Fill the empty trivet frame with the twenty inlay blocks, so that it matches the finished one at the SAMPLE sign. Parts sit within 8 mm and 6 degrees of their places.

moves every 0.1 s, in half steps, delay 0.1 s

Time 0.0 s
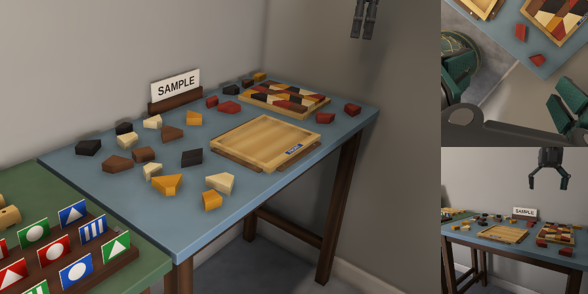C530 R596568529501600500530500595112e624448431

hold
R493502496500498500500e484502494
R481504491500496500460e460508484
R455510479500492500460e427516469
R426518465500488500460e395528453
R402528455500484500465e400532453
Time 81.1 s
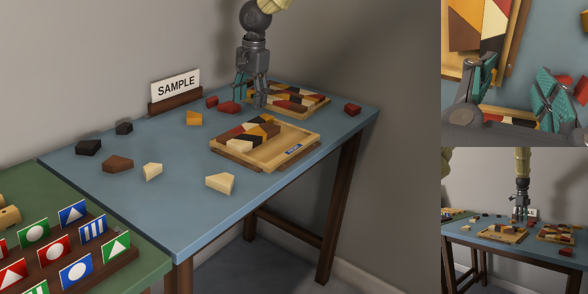C530 R523618531501600500426501567062e604479493

R455512571
R468510549
R481506528501502502500
R491500513
R497500503
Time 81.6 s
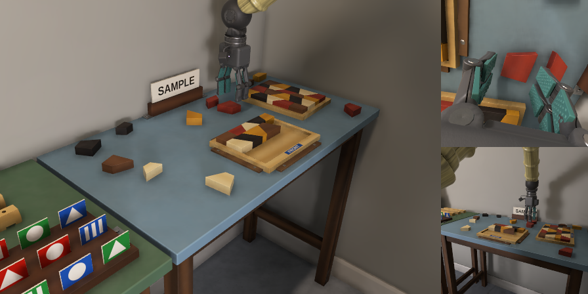C530 R513620548501600500428501570062e597491501

hold
hold
hold
R502508499
R500516500
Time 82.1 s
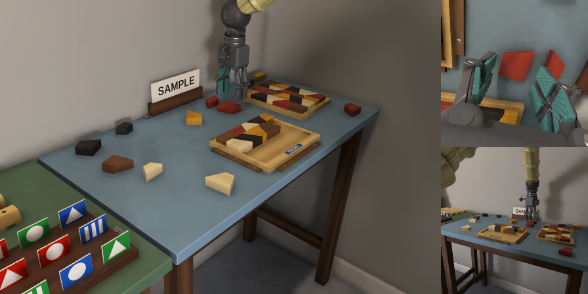C530 R513621548501600500428500570062e596491501

R500524500
R499526498502502499500
R499522498
R499514498500500500500
R500506500
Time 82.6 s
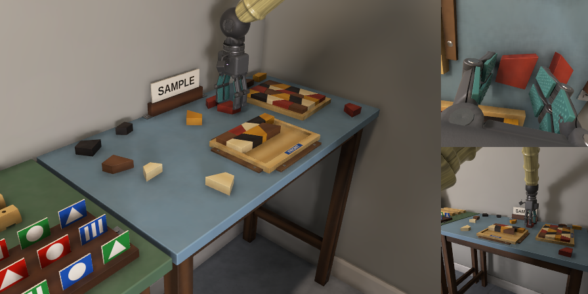C530 R513627548501600501429500570062e594494502

R502502499
hold
R499498498500500500480
hold
hold
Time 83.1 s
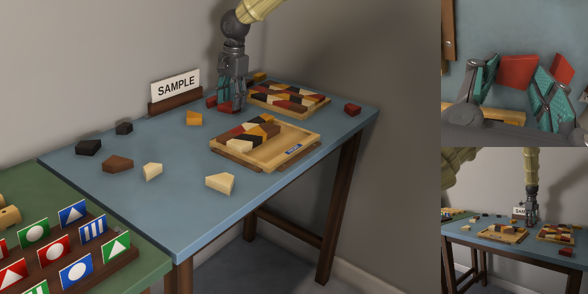C530 R513628548501600500429501570049e594494502

hold
hold
R500500500500500500493
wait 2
R501490498
R503478497
R509460489
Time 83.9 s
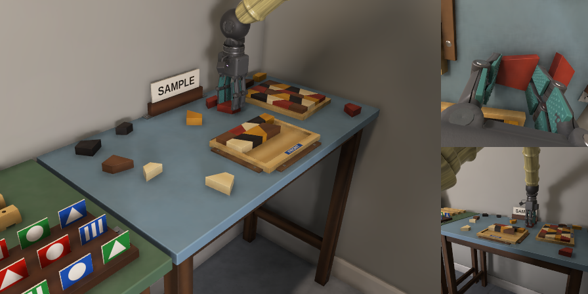C530 R513627549501600500429501570049e594494502

R521452478500498500500
R544456458500496500500
R568470437500494500500
R583486425500494500500
R588496421499494498500
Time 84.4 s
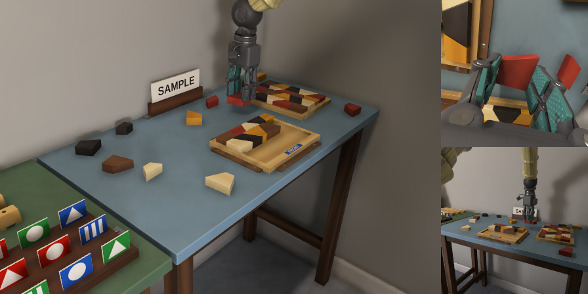C530 R522617540500600501427500568049e604483497

R583504425499494498500
R576508431499494498500
R561508445
R544506458499498498500
R525504476499498498500
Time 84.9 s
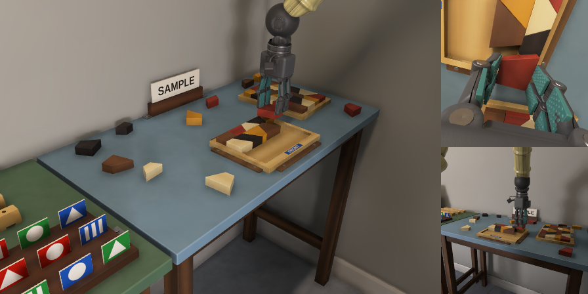C530 R543618521500600501424499565049e616471488

R511502489
hold
hold
hold
R499502498
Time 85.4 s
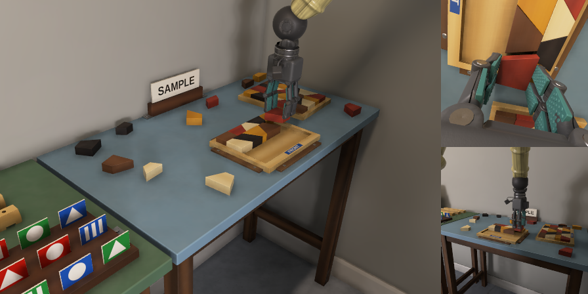C530 R546619518501600501423500564049e617469486

R499506498
R499508498
R500508500
R500510500
R500510500
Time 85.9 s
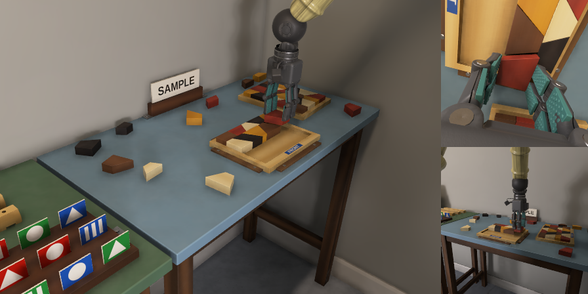C530 R546621517501600501423500564049e616470487

R499510498
R501510498
R501510498
R500508500
R498506501
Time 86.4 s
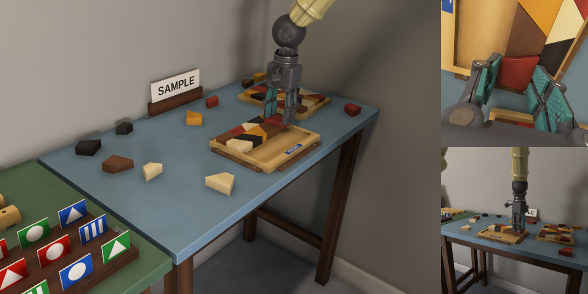C530 R546624517501600501423500564049e614471488

R498504501
R498502501
R498500501
R498498501500500500510
R498498501500500500507
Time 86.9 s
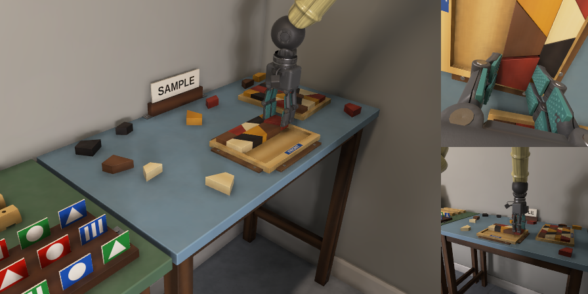C530 R546625518501600501423500564049e613472489

hold
hold
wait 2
R501488498
R500476500500502500484
R500460508500508500500
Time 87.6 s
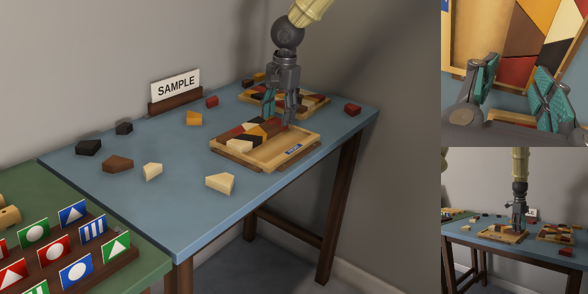C530 R546624518501600501423500564056e614472488

R498450521500518500500
R496456545500538500500
R494470566500558500500
R494486581500568500500e466506491
R492494590500574500500e455514494
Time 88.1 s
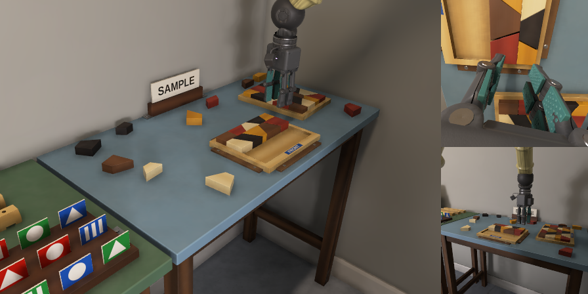C530 R545613527501600501444500583040e616469485

R492498590500576500500
R494500589500576500500
R494502589502576499500
R492500590502576501500
R493500587502576501500
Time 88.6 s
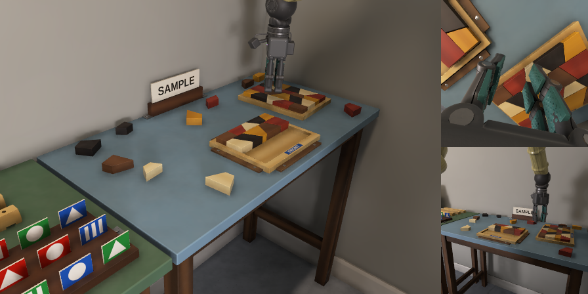C530 R544613552501600500512500599040e604475486

R494500589502576499500
R494500589502576499500
R492500590500576500500
R494500589501576502500
R494500589502576501500
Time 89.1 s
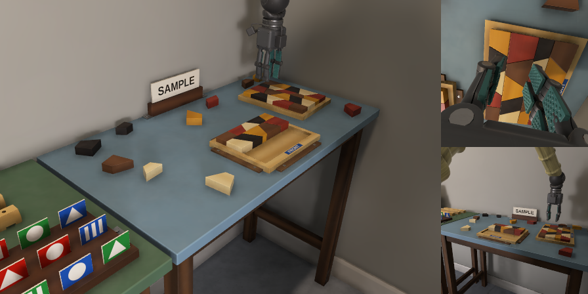C530 R542613576501600500575499566040e590486490

R493500587502576499500
R493502587502576499500
R494508589502576501500
R496514588501574502500
R496522582500570500500
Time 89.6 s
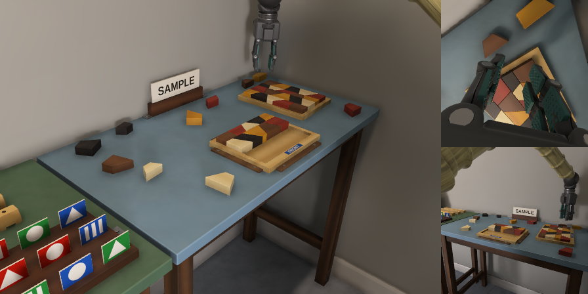C530 R540613601501600500600499499040e578504499

R496526574502564499500
R496524559502552501500
R499516542502538501500
R500508523501522502500
R499504511501510502500
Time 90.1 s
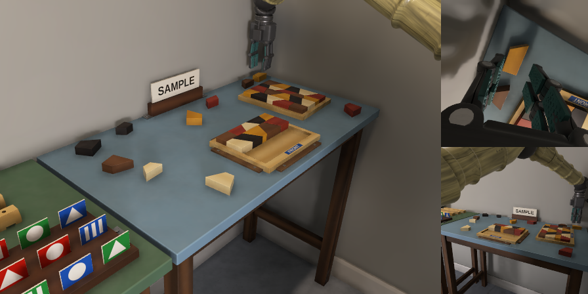C530 R540619619501600500585499447040e575524510

hold
hold
hold
hold
hold
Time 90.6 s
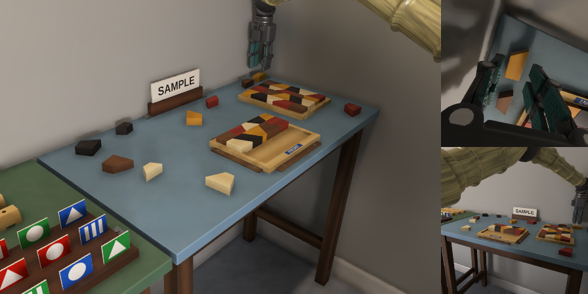C530 R539620621500600500583500444040e575526512

R501498498
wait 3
R501506498
R501516498
R500524500
R500526500
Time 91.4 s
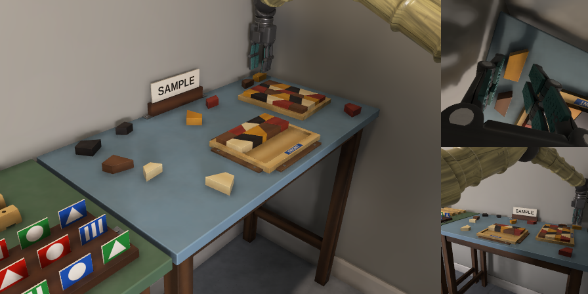C530 R540622621500600500583500444040e575527512

R501520498e491512498
R501512498
R499504498
R499502498
R499500498500500500480
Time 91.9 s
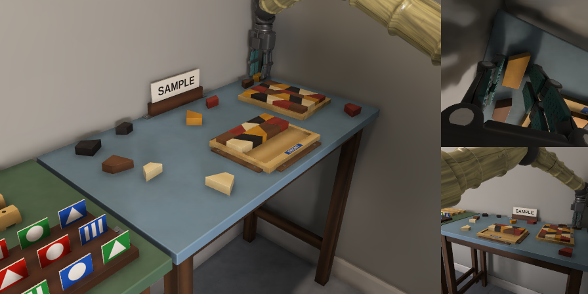C530 R540627621500600500583500444040e574530512

hold
hold
hold
hold
R500498500502500499493
hold
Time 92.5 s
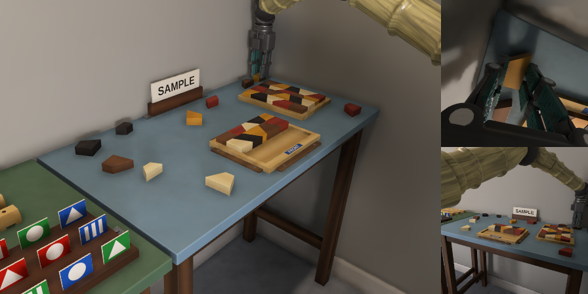C530 R540627621500600500583500444027e574530512

R501498498500500500500
R501498498
R499496498
R499486498
R499472496
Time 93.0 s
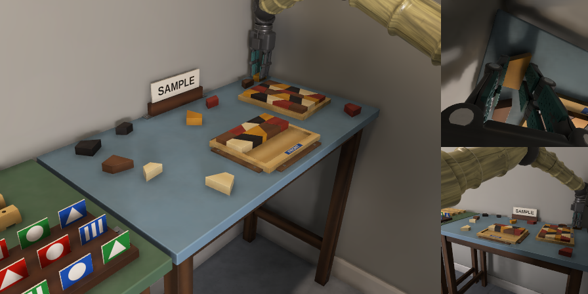C530 R540627621501600500583500444027e573530512

R500454484
R498442463
R494448427
R491460393499502498500
R488476370499504498500
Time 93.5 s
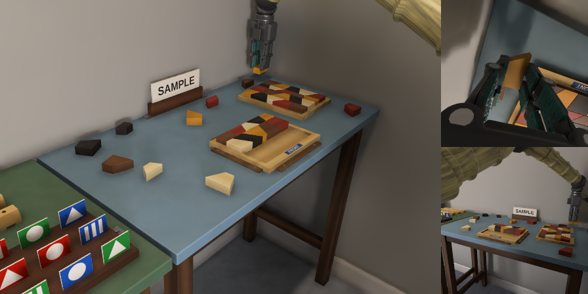C530 R539616610500600501583501444027e572517504

R488488360e469426397
R487498358499502498500
R488502360498504499500
R488502360
R488498360498502499500
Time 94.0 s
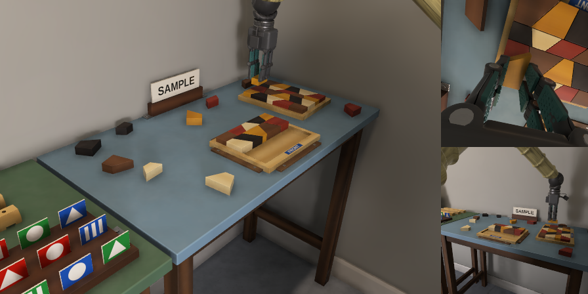C530 R535614573500600501581501441027e565496476

R487498358498502499500e484458392
R487498358498504499500
R487500358
R489500358499502498500
R489500358498502499500
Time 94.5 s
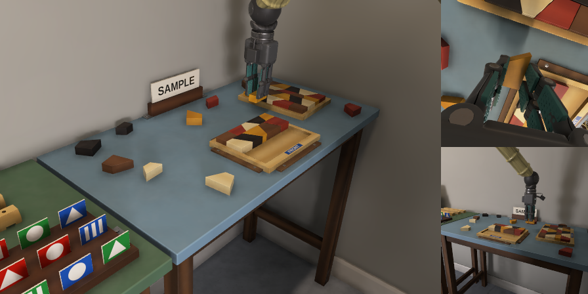C530 R531614535500600501579501439027e562484447

R487500358498504499500
R487506358
R488510360498502499500e525474418
R490512368498502499500e543462455
R492514382498502501500e548460480
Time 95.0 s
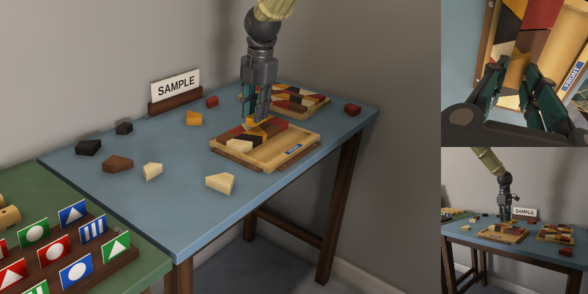C530 R527615498501600501577500437027e564477419

R492514405498502501500e532474483
R492512427e521484488
R494508456e516488504
R498504480e513490515
hold
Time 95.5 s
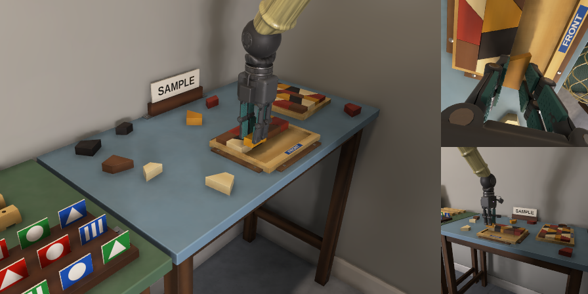C530 R526618479501600501577500436027e572471414

hold
hold
hold
hold
R501500502
hold
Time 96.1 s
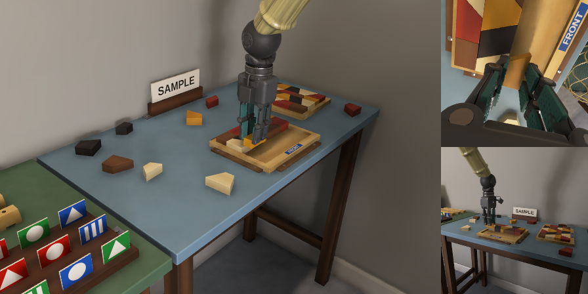C530 R525618478501600501577500436027e573470416

R500500500
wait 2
R500502500
R500506500500502500500
R499508498
R501510498
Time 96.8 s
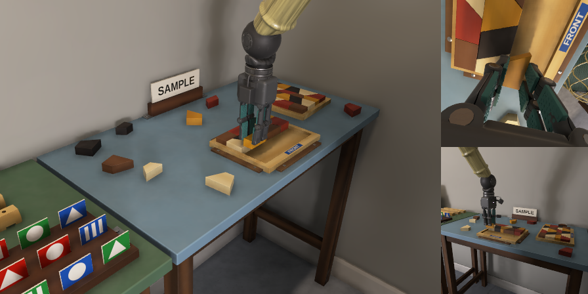C530 R525619479501600501576500436027e573470416

R502510499
R500510500
R500510500
R500510500
R500510500
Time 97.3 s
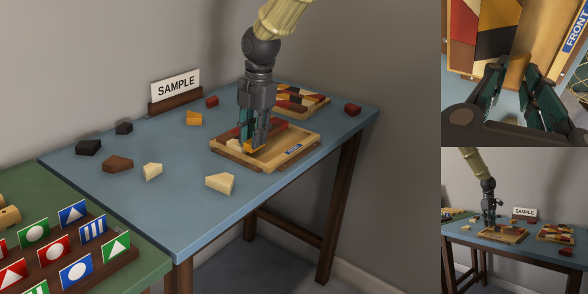C530 R525622478501600501576500435027e571472417

R500508500
R498506499
R495504497
R495502497
R496500499
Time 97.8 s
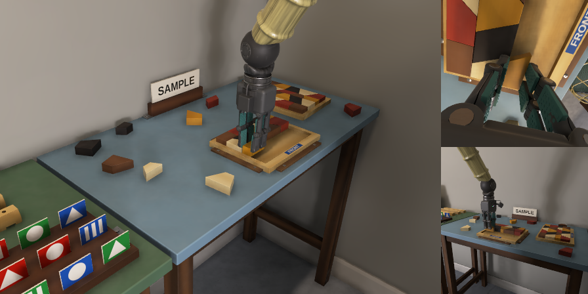C530 R525624478501600501576500435027e570473418

R498500501500500500510
R498500501500500500507
hold
hold
hold
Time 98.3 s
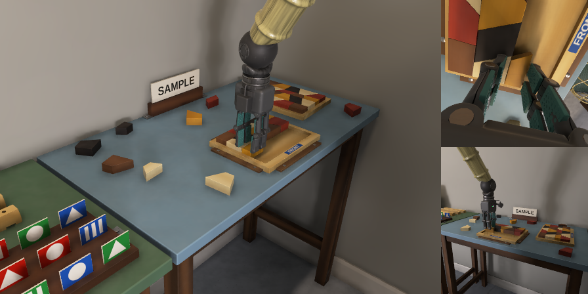C530 R524624479501600501576499435034e570473418

hold
R502488499
R501472502500500500506
R500456515
R501446533500498500500
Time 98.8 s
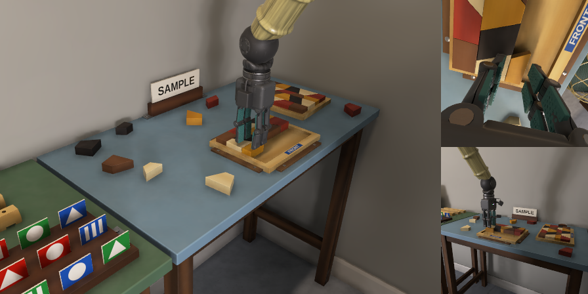C530 R524620479501600501576500435039e571472417

R501454568
R500468602500498500500
R502484626
R502494634500498500500
R502500634500496500500
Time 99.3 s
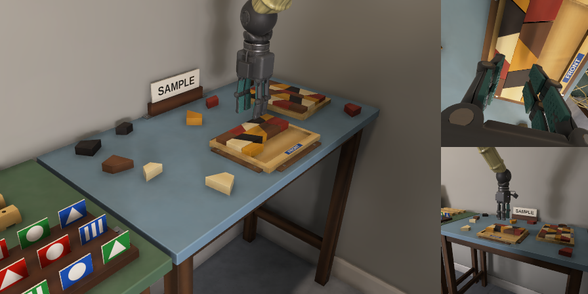C530 R525611504501600500577499437040e574470429

R501500635
R501500635502498499500
R501500637502498501500
R501500635502498501500
R501502635
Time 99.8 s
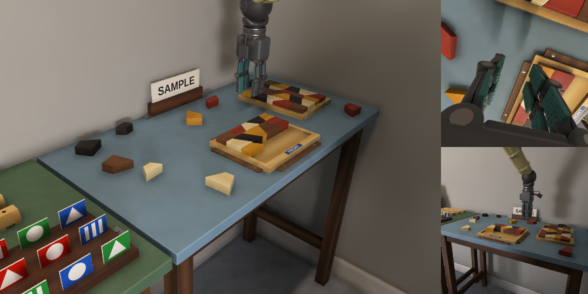C530 R526611540501600499579499439040e572478456

R501502637502496499500
R501502635
R502508634502498501500
R501518630502498501500
R500526625502498501500
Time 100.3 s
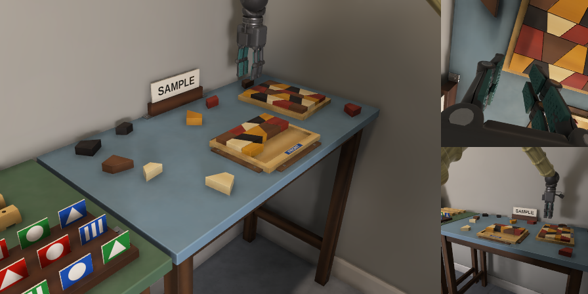C530 R527613578502600499580498441040e573493482

R499530615502498501500
R501528591502498501500
R501522562
R497512534
R496504514
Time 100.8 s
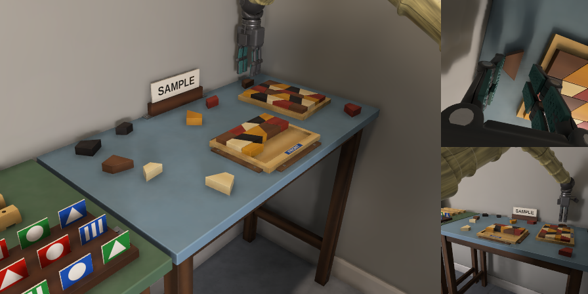C530 R528620603502600500581498442040e574513503

R497500503501498502500
hold
R499498498
hold
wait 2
R499498496
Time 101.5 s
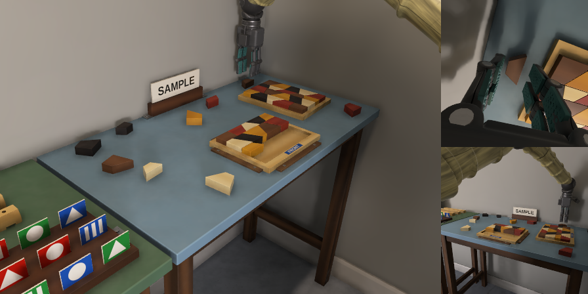C530 R528620604501600500582499442040e575515505

R499496496
hold
hold
hold
R499508498
R501518498
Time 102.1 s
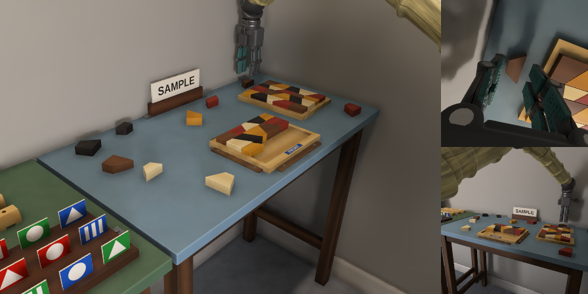C530 R528620604501600500582499442040e575514504

R501524498
R499526498
R499520498
R502514499
R502506499
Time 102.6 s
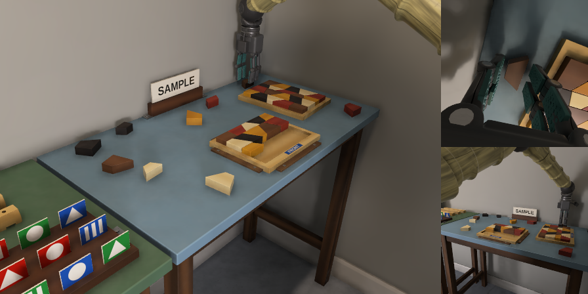C530 R527626603501600500582499442040e574517505

hold
R499498498
R499498498500500500480
hold
hold
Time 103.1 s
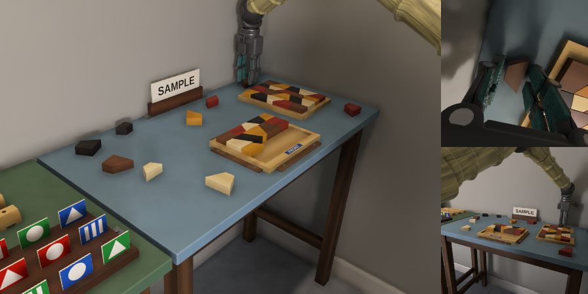C530 R528627603501600500582499442032e574518506

hold
hold
R500498500502500499492
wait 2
R501488498
R501474496500498500500
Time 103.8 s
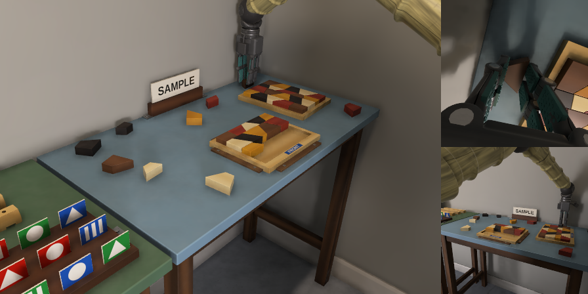C530 R528627604501600500582499442027e573518505

R501454487500492500500
R501444473500480500500
R503452445500460500500
R505466422500442500500
R507480407500432500500
